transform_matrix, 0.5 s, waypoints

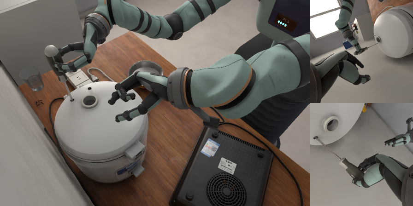R 741 -266 393, 97 -24 -8, 23 97 -2, 23, tips 13 20 105, 20 56 105, 5 56 105. L 723 -46 427, 85 -25 -47, 28 96 0, 15, tips 13 -20 104, 13 -59 105, 5 -37 62. Camera 834 185 778, -39 -45 -80, -76 65 1
right matrix: -0.086 0.235 0.968 0.741 0.003 0.972 -0.236 -0.266 -0.996 -0.017 -0.084 0.393; gripper: 0.023; thumb: 0.013 0.020 0.105; index: 0.020 0.056 0.105; middle: 0.005 0.056 0.105
left matrix: -0.449 0.282 0.848 0.723 0.132 0.959 -0.249 -0.046 -0.884 0.000 -0.468 0.427; gripper: 0.015; thumb: 0.013 -0.020 0.104; index: 0.013 -0.059 0.105; middle: 0.005 -0.037 0.062

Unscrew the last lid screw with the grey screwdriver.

right matrix: -0.089 0.022 0.996 0.742 -0.020 1.000 -0.024 -0.268 -0.996 -0.022 -0.088 0.390; gripper: 0.008; thumb: 0.016 0.038 0.100; index: 0.019 0.046 0.103; middle: 0.005 0.048 0.102
left matrix: -0.450 0.282 0.848 0.724 0.132 0.959 -0.249 -0.046 -0.883 0.000 -0.469 0.427; index: 0.012 -0.059 0.105; middle: 0.005 -0.037 0.063
